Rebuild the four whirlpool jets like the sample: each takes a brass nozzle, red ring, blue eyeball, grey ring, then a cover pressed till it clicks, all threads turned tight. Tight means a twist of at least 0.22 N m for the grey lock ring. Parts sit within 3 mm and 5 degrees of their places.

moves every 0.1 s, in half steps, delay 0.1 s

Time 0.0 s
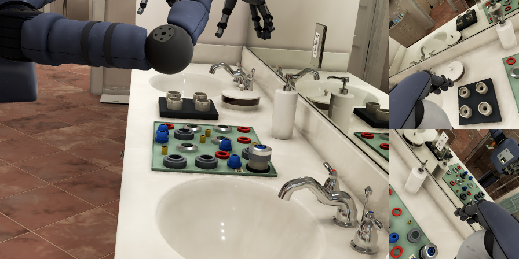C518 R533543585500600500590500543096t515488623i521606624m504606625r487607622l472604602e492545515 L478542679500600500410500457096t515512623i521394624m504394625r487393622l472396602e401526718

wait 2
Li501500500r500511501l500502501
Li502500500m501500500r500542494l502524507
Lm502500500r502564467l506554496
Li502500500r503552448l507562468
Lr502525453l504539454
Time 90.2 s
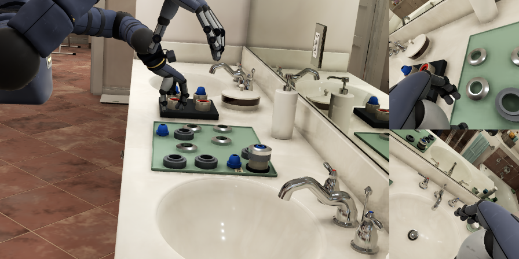C518 R499543505500600500600500498096t515488623i521606624m504606625r487607622l472604602e433544459 L493608645500600500424500435038t515480625i524427625m506427626r490460566l479461559e448559708

L477522430500490502500e556474433
L483518451500494500500e537482451
L491510477500496500500e520486472
L497504494
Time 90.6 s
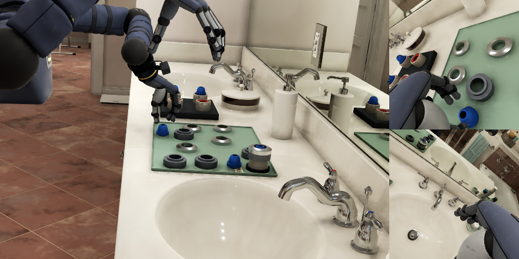C518 R499543505500600500600500498096t515488623i521606624m504606625r487607622l472604602e432544459 L488613631500600501429501430038t515480625i524427625m506427626r490460566l479461559e461554693

hold
hold
L500516500e500498502
Re498500500 L500532500e503490496
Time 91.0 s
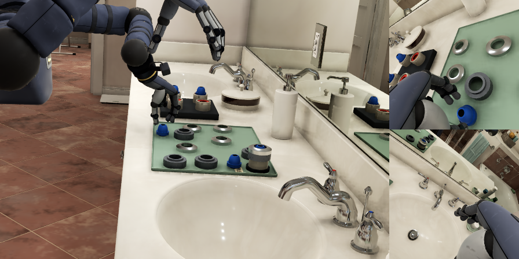C518 R499543505500600500600500498096t515488623i521606624m504606625r487607622l472604602e433544459 L489613631500600500429500429038t515480625i524427625m506427626r490460566l479461559e462554692

L498530500e505488497
Re502504500 L500520500e505490495
L500510500e502494500
Le500500502
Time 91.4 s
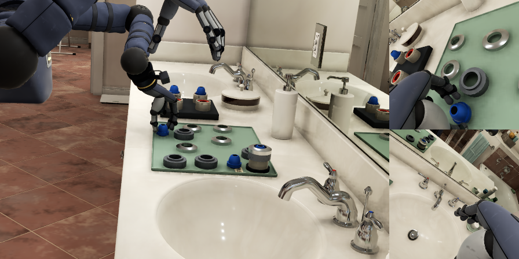C518 R499543505500600500600500498096t515488623i521606624m504606625r487607622l472604602e432544459 L488619631500600500429500430038t515480625i524427625m506427626r490460566l479461559e462552691

Re500500500
hold
hold
hold
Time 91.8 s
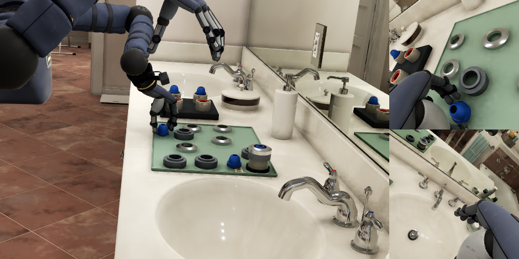C518 R499543505500600500600500498096t515488623i521606624m504606625r487607622l472604602e432544459 L488619631500600500429500430038t515480625i524427625m506427626r490460566l479461559e462552691

hold
Lt500494500i500505500m500505500
hold
Lt500494500i500505500m500506500
Lt500495500i500505500m500506500
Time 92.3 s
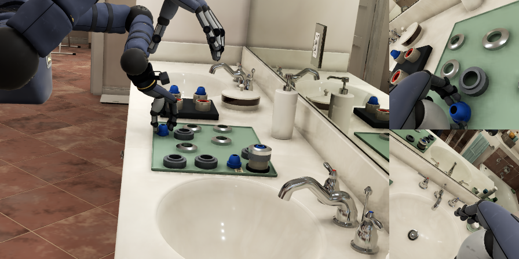C518 R499543505500600500600500498096t515488623i521606624m504606625r487607622l472604602e432544459 L488619631500600500429500430031t515476625i524430625m506430626r490460566l479461559e462552691

Lt500495500i500505500m500506500
Lt500499499i500505500m500501499
Lt500498499i500501500m500502499
Lt500493498i499502499m500504498
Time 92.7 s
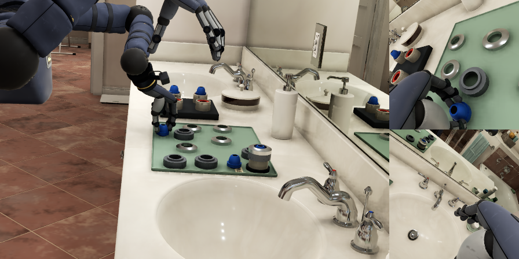C518 R499543505500600500600500498096t515488623i521606624m504606625r487607622l472604602e432544459 L488619631500600500429500430025t515474625i524435626m506433626r490460566l479461559e462552691

Lt501488498i499503499m500506499r500500497l500499498
Lt501489498m500506498l501500497
L500494502r500500497
L501482506500502500500t501491498r500500497l501500497
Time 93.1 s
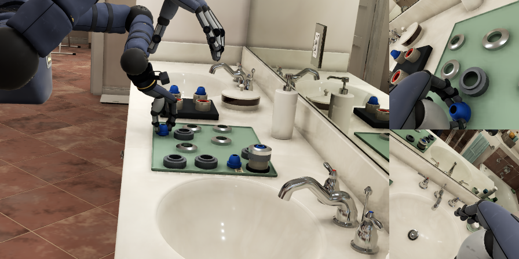C518 R499543505500600500600500498096t515488623i521606624m504606625r487607622l472604602e432544459 L488619631500600500429500430024t515473625i524434625m506433626r490460564l479461558e462552691

L503468523500506500500i499504499r500500497e486468528
L506460545498512500500
L508458572498518500500r500500497l500500498
L511458594500522500500
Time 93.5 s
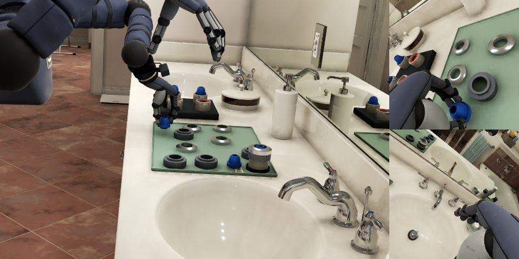C518 R499543505500600500600500498096t515488623i521606624m504606625r487607622l472604602e433544459 L489613636500600500426500433024t515473625i524434625m506433626r490460561l479461555e459547697

L513462611500524500500e395468599
L512468617500526500500t501490498m500507498r500499498l500499498e380476594
L512474617500526500500t501489497i500505498m500508497e371490585
L514480615500526500500t501487497i499506498e378500564
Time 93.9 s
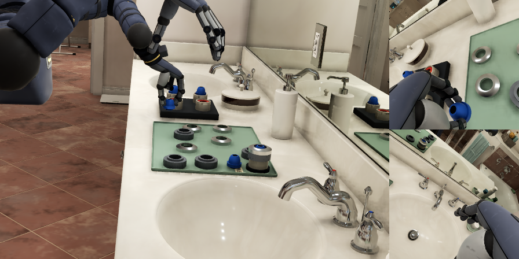C518 R499543505500600500600500498096t515488623i521606624m504606625r487607622l472604602e433544459 L492605659500600500415500447024t515473625i524434625m506433626r491460558l479461553e437540718

L515486611500524500500r499499499l500499499e386506551
L512490605500524498500i499505499
L508498588502520498500r499499499
L507506566502514500500
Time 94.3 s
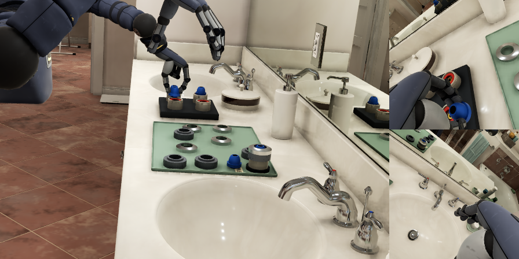C518 R499543505500600500600500498096t515488623i521606624m504606625r487607622l472604602e432544459 L495602682500600499407500464023t515472625i524435625m506433626r490459557l478459551e413541729

L507506539500508500500
L504504515500504500500r500498499l500499500
L500500502t501491498i500503499m500507497
Lr500499500
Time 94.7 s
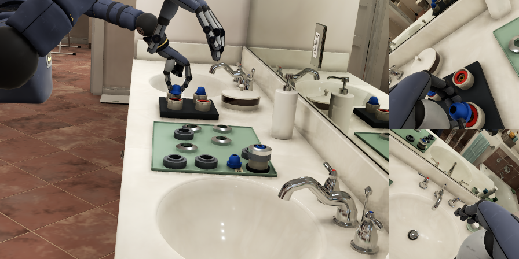C518 R499543505500600500600500498096t515488623i521606624m504606625r487607622l472604602e432544459 L496603692500600500404500470023t515472625i524435625m506433626r490458556l478459551e406543730

hold
hold
L502514500
L502526500
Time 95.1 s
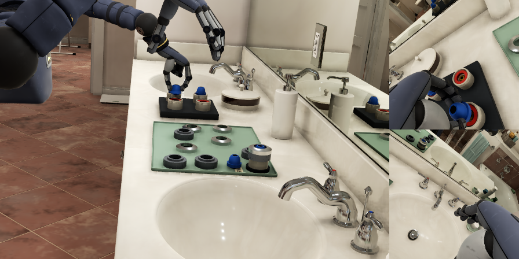C518 R499543505500600500600500498096t515488623i521606624m504606625r487607622l472604602e432544459 L496603692500600500404500470024t515472625i524435625m506433626r490457556l478458551e405543731

L502526502
L500520502
L500514500
L500508500
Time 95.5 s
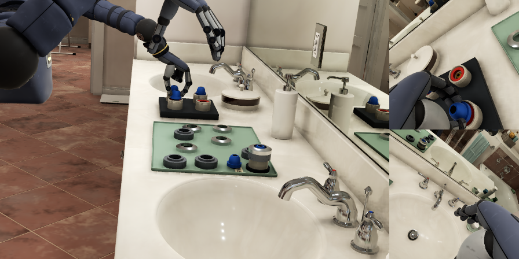C518 R499543505500600500600500498096t515488623i521606624m504606625r487607622l472604602e432544459 L496608692500600500404500471024t515472625i524435625m506433626r490457556l478458551e406544730

hold
hold
hold
hold
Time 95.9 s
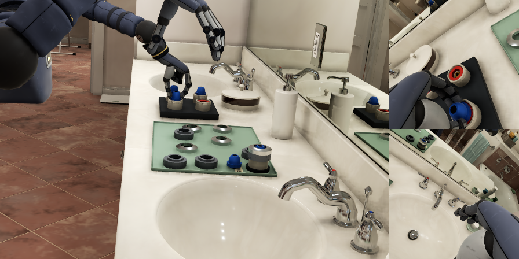C518 R499543505500600500600500498096t515488623i521606624m504606625r487607622l472604602e432544459 L496609692500600500404500470024t515473625i524435625m506433626r490457556l478458551e406545730

L500502500t501489497i499504499m500508497
Lt501488497
Lt502487497i499505499m500509497
Lt501492498i499503499m500505498
Lt500499500i500501500m500501500
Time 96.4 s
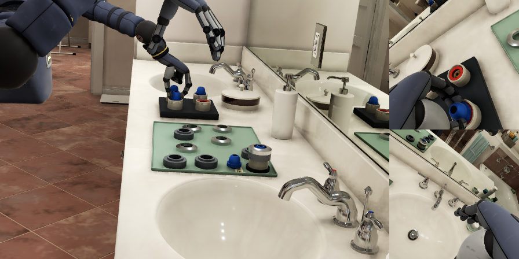C518 R499543505500600500600500498096t515488623i521606624m504606625r487607622l472604602e432544459 L496609692500600500404500470024t515473625i524435625m506433626r490457556l478458551e406545730

L500502500500502500500t500501500i500499500m500499500
Lt500503500i500497500m500497500
Lt500503500i500496500m500495500
Lt500506500i500493500m500493500r500501501l500501501
